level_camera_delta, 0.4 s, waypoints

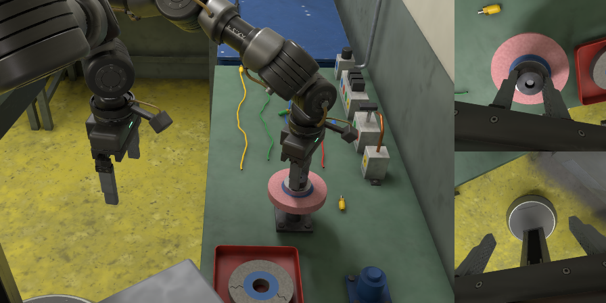R -171 589 676, 0 100 0, -16 0 -99, 110. L 160 714 814, 0 100 0, -51 0 -86, 37. Camera 842, 1 62 78, 100 -1 0

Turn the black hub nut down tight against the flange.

R500500500 L499500500500496500490
